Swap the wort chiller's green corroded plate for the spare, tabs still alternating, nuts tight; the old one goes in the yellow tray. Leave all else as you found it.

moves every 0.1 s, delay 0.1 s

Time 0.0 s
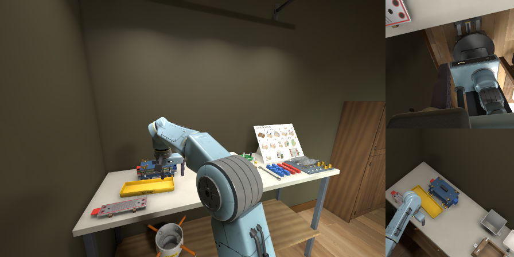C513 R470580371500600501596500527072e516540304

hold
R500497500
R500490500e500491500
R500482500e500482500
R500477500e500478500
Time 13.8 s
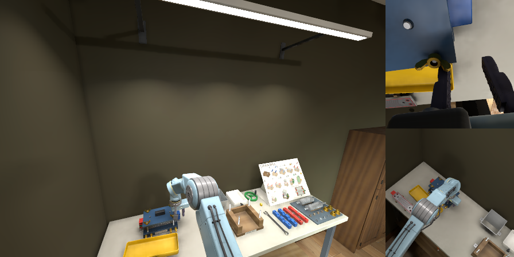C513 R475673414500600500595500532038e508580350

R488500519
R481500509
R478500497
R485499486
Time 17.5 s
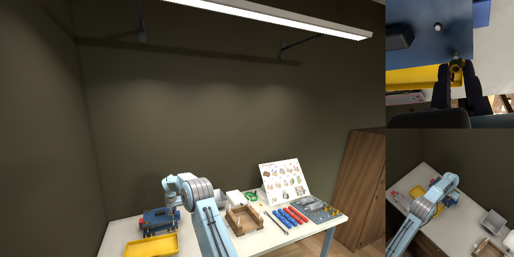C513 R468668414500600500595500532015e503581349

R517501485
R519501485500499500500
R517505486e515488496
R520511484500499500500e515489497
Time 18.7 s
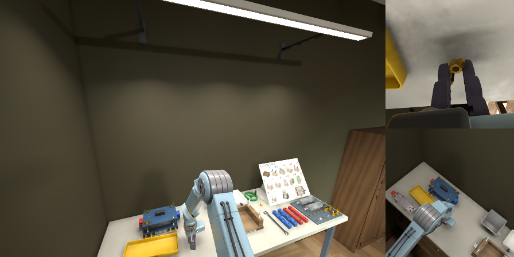C513 R497690390500600500593500536015e518572346

R501510499
R500505500
hold
hold
R500502500499500500510
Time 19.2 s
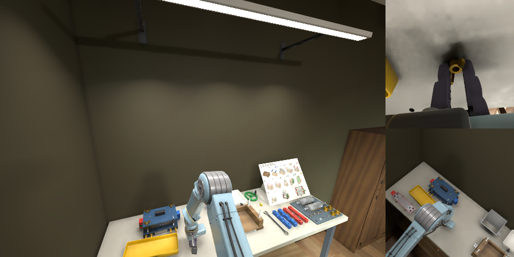C513 R498694389500600500593500536015e518574348

R500502500499500500509
R500502500500500500500
hold
R499495500
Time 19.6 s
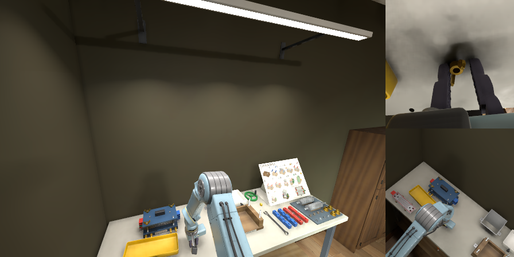C513 R498694389500600500593500536024e518574348

R498488500
R496481502500502500500
R493476507500505500500
R487474516501511500500
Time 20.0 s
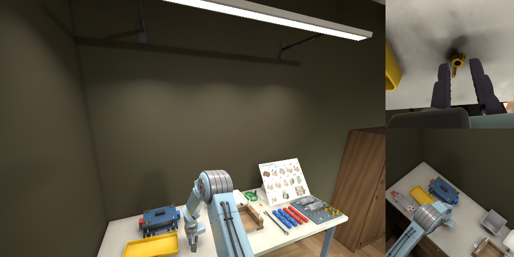C513 R497689389500600500594500534024e518571346

R479473528502519501500
R474474535502524501500
R473474538502526502500
R471476539502528502500
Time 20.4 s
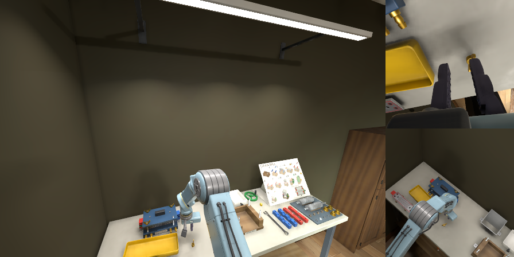C513 R489678400499600502600500510024e513570344

R470480540502529502500
R469486541502528502500
R470488542502528503500
R473491538502526503500
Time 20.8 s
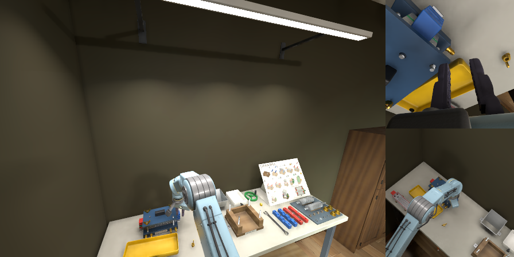C513 R476669417498600506595504468024e504579347

R476494533502523503500
R479496529501519503500
R483499524501516502500
R488504518501512501500
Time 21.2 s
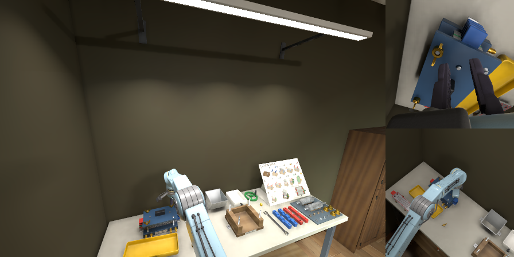C513 R466666431496600508577508437024e496595353

R492506510501507501500
hold
hold
hold
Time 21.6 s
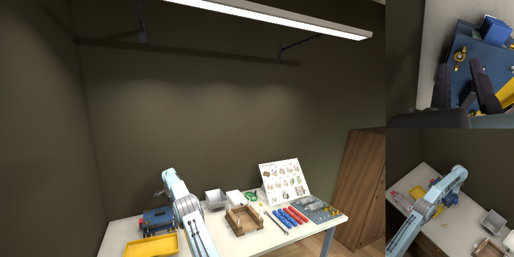C513 R462667436496599509569509428024e494606356

hold
R501506501
R501512500
R501515500499500500500
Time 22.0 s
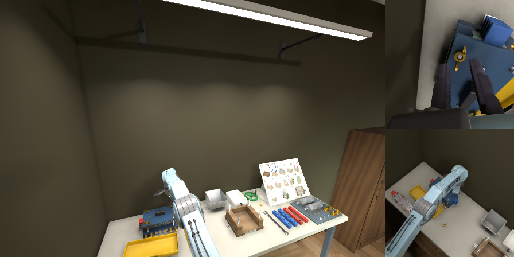C513 R462668436496599510569510428024e494606356

R501513499499499499488
R502509499498497499500
R501503498498493499500
R500501498500480498500
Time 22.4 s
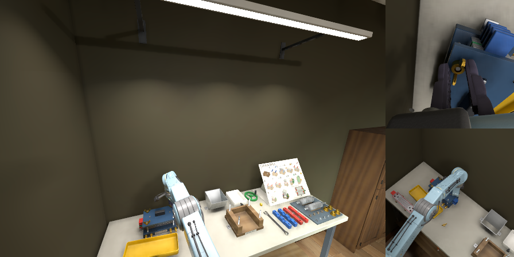C513 R463674436497600507570508429017e494609357

R499501498501468498500
R499500498500462497495
R499501497500460497500
R500501497500459497500
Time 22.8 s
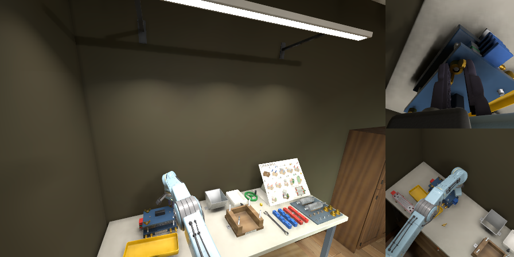C513 R463674435497600506592505461016e495610357

R500501498500460498500
R501501498500461498500
R501501498500463498522
R501501499500476499500
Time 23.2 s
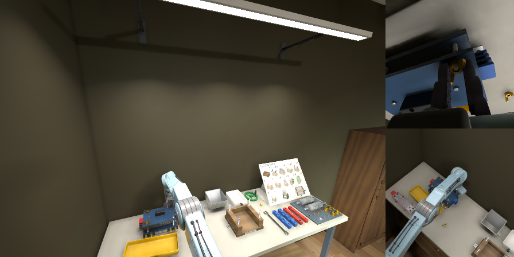C513 R462674434498600504598501519016e496609358

hold
hold
R502500498
R506500492498501499500
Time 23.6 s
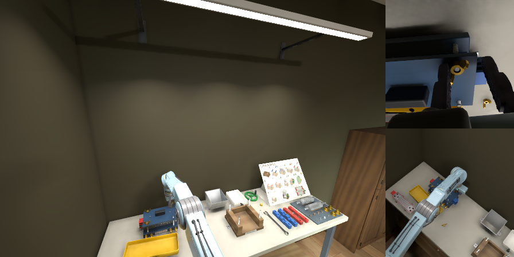C513 R462674434498600504592500539038e496609358

R512500486496501498500
R519499492
R522499504
R516500515502500500500
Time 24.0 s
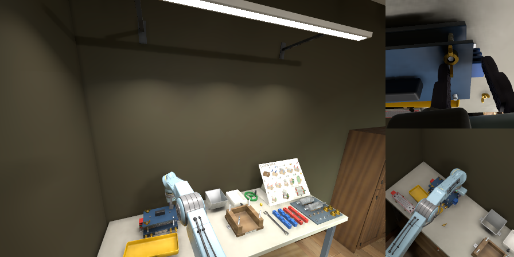C513 R466674430499600501592500539038e498603357

R508500522504501501500
R494500522507501503500
R486499518510501504500
R481499507507500503500
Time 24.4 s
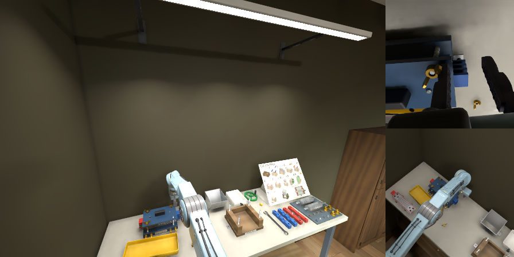C513 R469674437497600506592500539038e500609359

R479500495502500501500
R485500485496500498500
R495500478491500497500
R506500478491501497500
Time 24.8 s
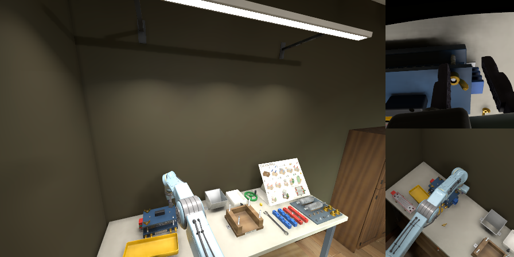C513 R462674437496599510592500540038e496609358

R514499482494501497500
R519499493496500498500
R521499505
R514500515502500501500
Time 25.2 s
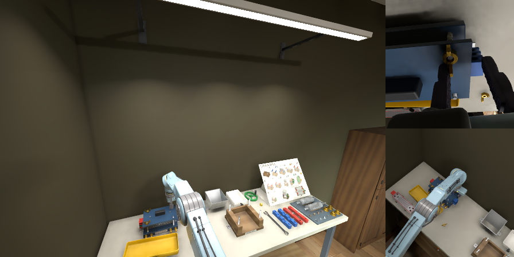C513 R466673430500600500592500539038e498604357

R506500521505500502500
R494500522508500503500
R487500519510500503500
R480500507507500503500
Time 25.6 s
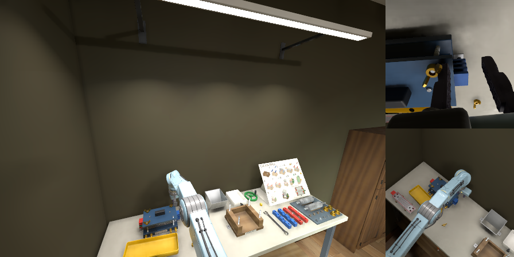C513 R469673437497600506592500539038e500609359

R479500494
R485500485496500499500
R495500479491501497500
R506500477490501496500
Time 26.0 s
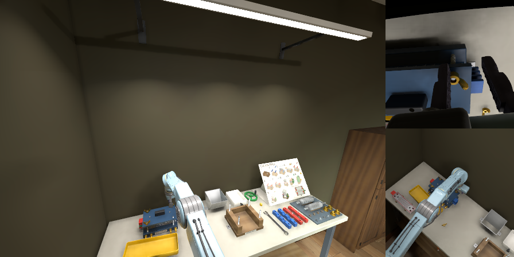C513 R462673437496599510592500540038e497609358

R514499481493500497500
R519499493
R521499505
R515500515502500500500
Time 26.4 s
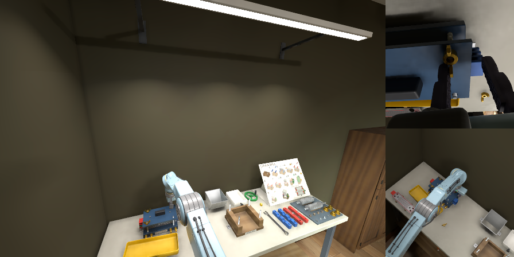C513 R466673430500600500592500539038e498603357

R506500521505500501500
R493500521508500503500
R486500519509500504500
R481500508506500503500
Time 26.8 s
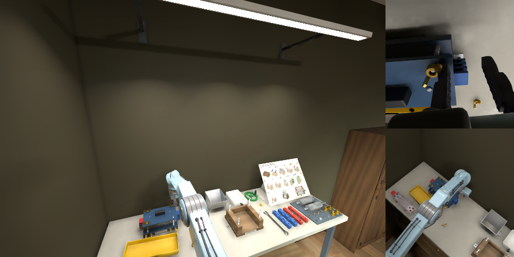C513 R469673437498600507592500539038e500608359

R479500495
R485499484496500499500
R495500479491500497500
R507500478491500496500
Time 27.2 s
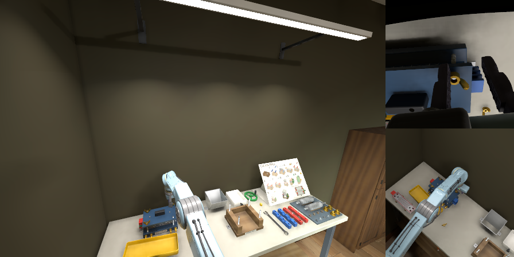C513 R462673437496599510592500539038e496609358

R514500481494500497500
R519499492
R521499505
R514500516501500500500
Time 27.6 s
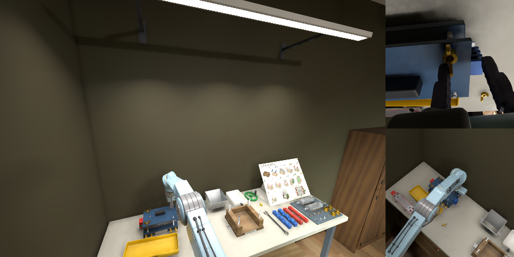C513 R466673430500600501592500539038e498603357

R506500522504500501500
R494500522508500503500
R487500518510500504500
R481500506507500503500
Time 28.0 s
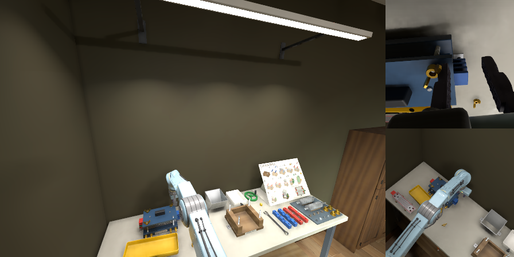C513 R469673438498600507592500539038e500608359

R479500495502500501500
R485499485496500499500
R494500481492501497496
R502500486493501497500
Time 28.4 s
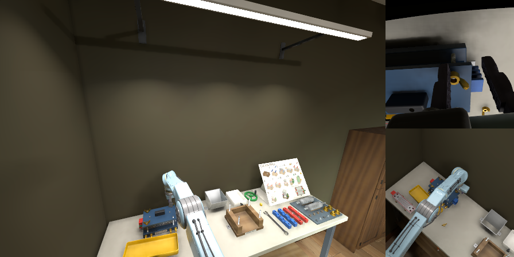C513 R462673437496599510592500539038e497608358

R504499496497500499465
hold
hold
R500500500
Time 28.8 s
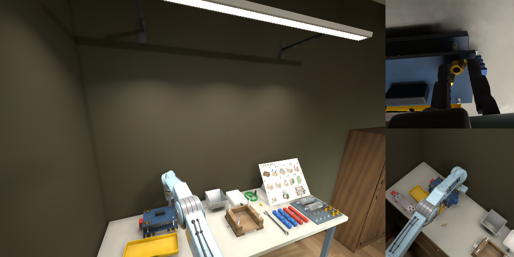C513 R463673434498600504592500539016e496608358

hold
hold
hold
R500497500
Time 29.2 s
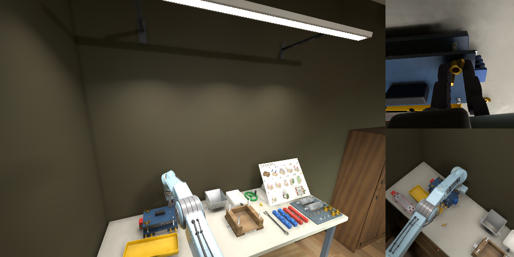C513 R463673434498600504592500539015e496608358

R500495500
R500491500
R500489500
R500492500
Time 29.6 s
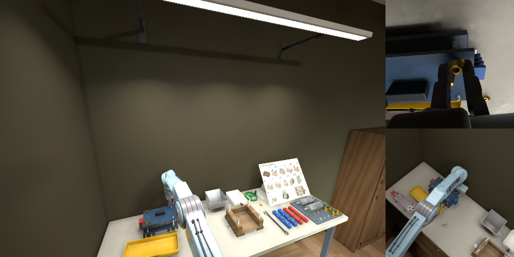C513 R463671434498600504592500539015e496608357

hold
hold
hold
hold
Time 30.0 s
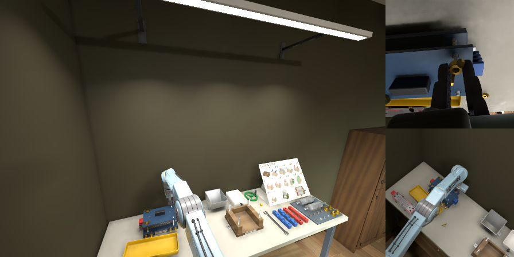C513 R463669434498600504592500539015e496607357

R507500492500506500500
R514500483500513499500e512461491
R519498476500518500500e514454487
R522499473500521500500e514455485
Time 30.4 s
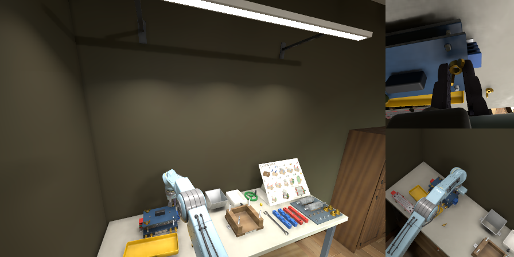C513 R466669429499600504596500527015e498598356

R524500471500522499500e513460484
R525502469499523499500e510466484
R523504472499522500500
R517505478500517500500
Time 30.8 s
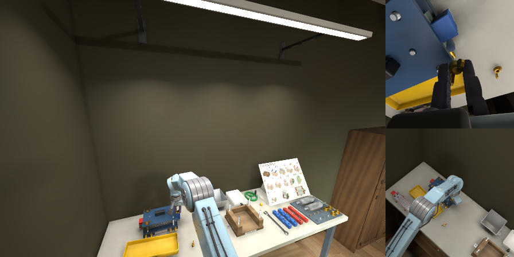C513 R477669416500600504600500494015e504581349

R513509484500512500500
R513520483499513500500
R517531480500516500500
R517539479500516499500
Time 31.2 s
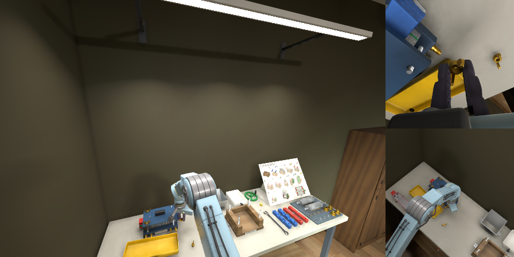C513 R483675409501600504596500472015e505575345

R514539482500513499500
R509532489500509500500
R506524493500505500500
R503516497500502500500
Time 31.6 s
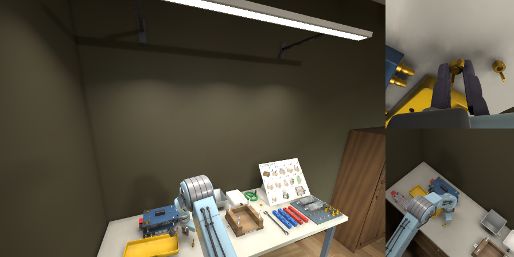C513 R488691402502600504590500456015e503578347

R500509499
R500504500
R500502500500500500500
hold
hold
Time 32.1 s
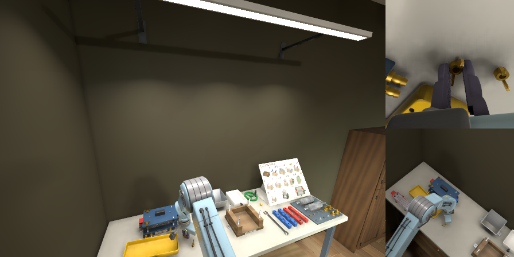C513 R489694402502600504589500455015e503581348

R500502500500500500510
hold
hold
hold
R499498501
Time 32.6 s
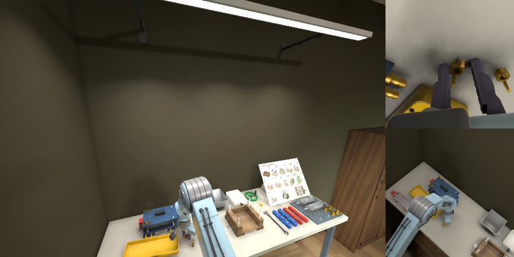C513 R489694401502600504589500455025e503581348

R498491501
R496482502
R492474503500501500500
R486468506501502501500
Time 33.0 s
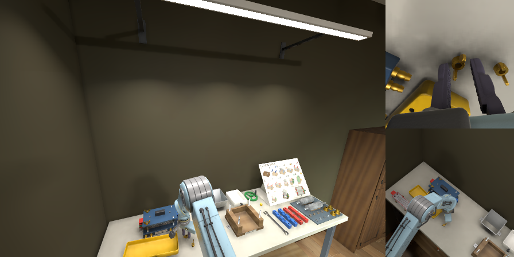C513 R488690402502600504589500455025e503579347

R478464509502503502500
R470464512503505503500
R463468515503506504500
R458473516503506504500
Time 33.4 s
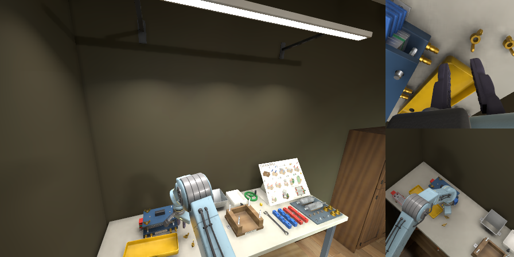C513 R479676406499600507587504450025e500573342

R457480517504507504500
R455485518504507504500
R453490519504507505500
R453493519504507505500
